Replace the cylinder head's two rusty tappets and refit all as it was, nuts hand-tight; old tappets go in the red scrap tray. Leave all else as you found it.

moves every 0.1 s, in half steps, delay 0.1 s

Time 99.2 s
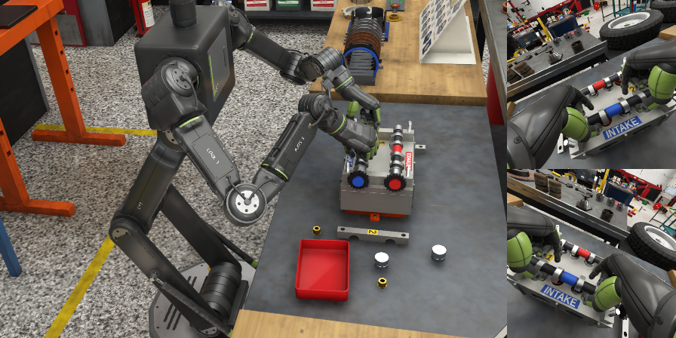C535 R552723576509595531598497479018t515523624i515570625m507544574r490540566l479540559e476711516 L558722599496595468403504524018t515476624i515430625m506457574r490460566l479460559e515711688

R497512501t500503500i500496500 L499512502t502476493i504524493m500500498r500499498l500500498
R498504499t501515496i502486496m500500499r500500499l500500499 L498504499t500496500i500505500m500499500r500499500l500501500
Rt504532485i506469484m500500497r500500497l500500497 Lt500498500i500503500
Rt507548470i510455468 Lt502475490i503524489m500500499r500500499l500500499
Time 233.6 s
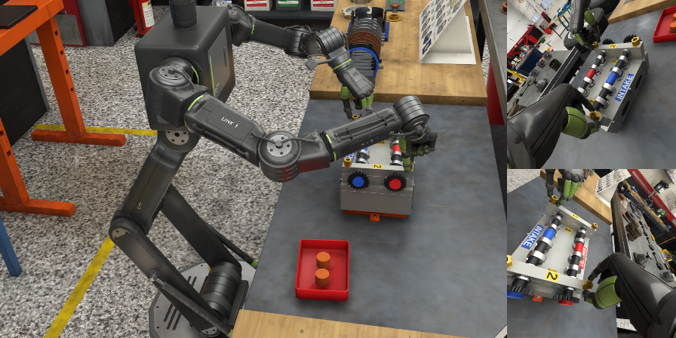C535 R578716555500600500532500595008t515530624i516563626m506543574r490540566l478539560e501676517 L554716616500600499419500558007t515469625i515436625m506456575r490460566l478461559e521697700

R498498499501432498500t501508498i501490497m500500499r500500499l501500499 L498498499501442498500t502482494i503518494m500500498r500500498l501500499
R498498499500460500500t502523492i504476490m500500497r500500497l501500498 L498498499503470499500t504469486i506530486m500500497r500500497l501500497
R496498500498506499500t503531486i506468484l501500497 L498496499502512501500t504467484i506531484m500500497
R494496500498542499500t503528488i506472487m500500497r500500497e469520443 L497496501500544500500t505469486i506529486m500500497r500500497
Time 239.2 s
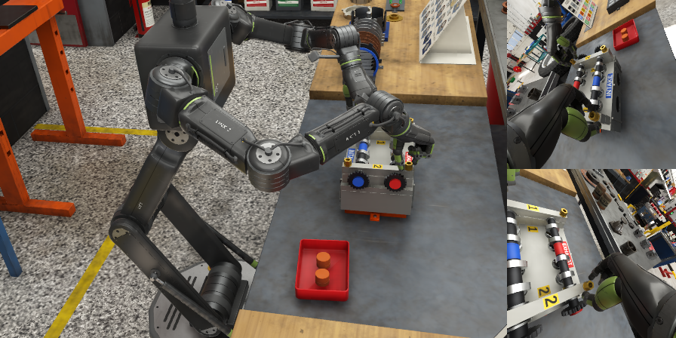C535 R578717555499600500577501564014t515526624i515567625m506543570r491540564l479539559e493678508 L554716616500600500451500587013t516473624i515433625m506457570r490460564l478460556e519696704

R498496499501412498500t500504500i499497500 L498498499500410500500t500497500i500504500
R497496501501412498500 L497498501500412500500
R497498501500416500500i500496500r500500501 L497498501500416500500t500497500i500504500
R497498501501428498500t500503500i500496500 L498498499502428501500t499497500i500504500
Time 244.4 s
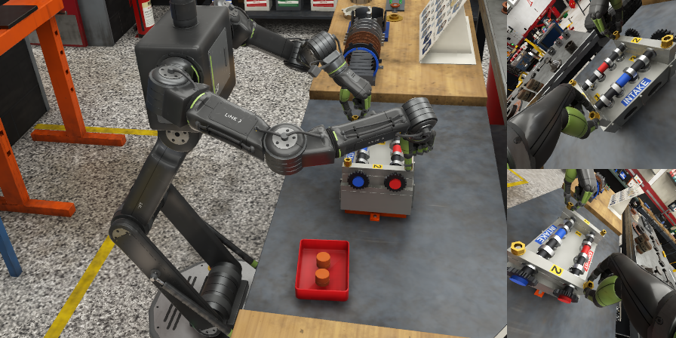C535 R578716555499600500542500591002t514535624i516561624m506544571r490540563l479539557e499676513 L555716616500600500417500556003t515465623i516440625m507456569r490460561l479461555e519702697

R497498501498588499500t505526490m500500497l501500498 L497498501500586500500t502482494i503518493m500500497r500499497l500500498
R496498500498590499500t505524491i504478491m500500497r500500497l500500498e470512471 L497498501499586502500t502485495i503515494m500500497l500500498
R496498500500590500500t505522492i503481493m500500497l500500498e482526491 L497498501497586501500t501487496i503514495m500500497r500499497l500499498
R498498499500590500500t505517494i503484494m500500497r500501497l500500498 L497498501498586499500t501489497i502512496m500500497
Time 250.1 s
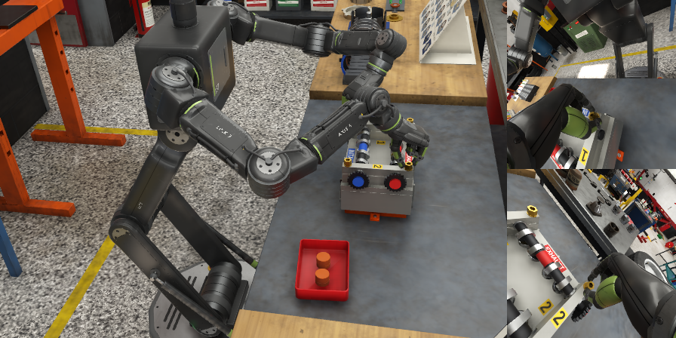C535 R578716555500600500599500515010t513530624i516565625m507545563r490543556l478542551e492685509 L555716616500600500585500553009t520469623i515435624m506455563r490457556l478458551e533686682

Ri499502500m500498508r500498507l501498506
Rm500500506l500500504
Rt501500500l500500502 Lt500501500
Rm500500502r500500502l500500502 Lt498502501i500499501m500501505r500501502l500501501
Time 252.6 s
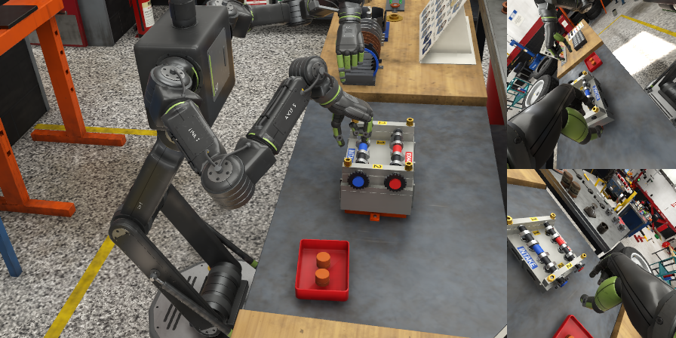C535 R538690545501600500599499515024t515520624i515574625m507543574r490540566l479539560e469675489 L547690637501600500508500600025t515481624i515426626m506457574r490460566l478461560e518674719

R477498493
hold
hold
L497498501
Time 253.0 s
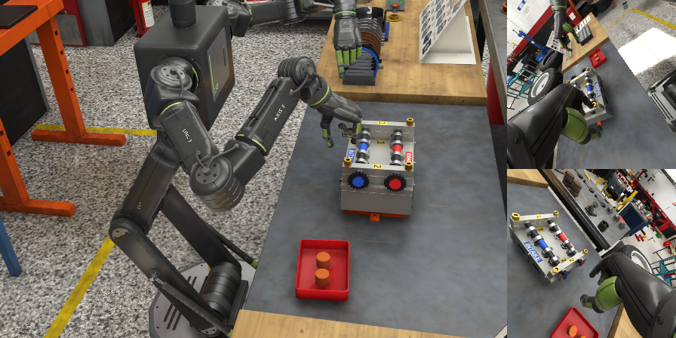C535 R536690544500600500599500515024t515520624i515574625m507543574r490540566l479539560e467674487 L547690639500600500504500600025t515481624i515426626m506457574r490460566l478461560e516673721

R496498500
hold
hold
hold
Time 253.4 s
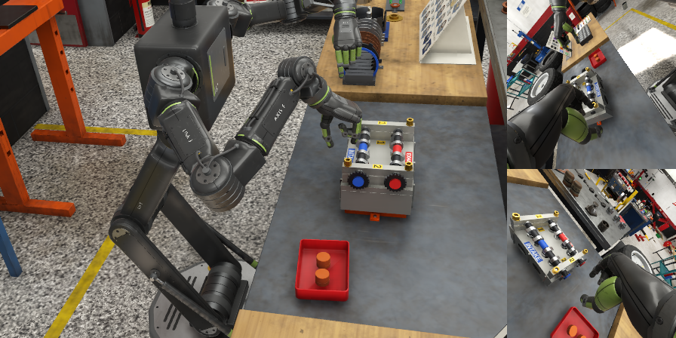C535 R535690544500600500599500515024t515520624i515574625m507543574r490540566l479539560e467674487 L547689639500600500505500600025t515481624i515426626m506457574r490460566l478461560e516673721

hold
hold
hold
hold
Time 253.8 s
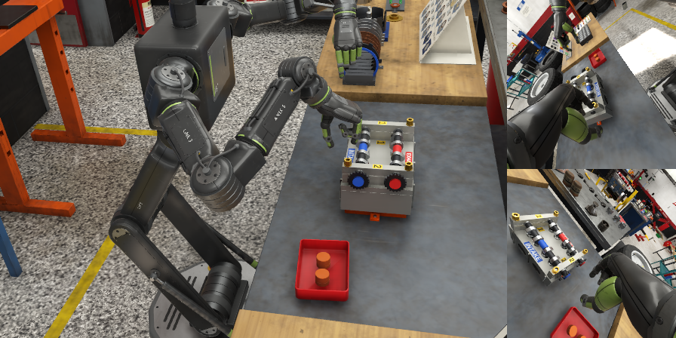C535 R536690544500600500599500515024t515520624i515574625m507543574r490540566l479539560e467674487 L547689639500600500505500600025t515481624i515426626m506457574r490460566l478461560e516673721

hold
hold
hold
hold
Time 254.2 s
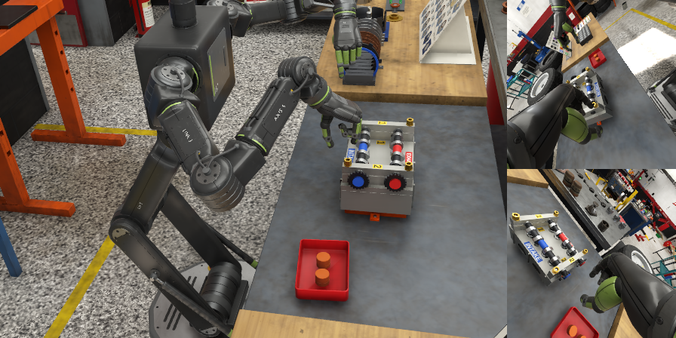C535 R536690544500600500599500515024t515520624i515574625m507543574r490540566l479539560e467674487 L547689639500600500505500600025t515481624i515426626m506457574r490460566l478461560e516673721

done
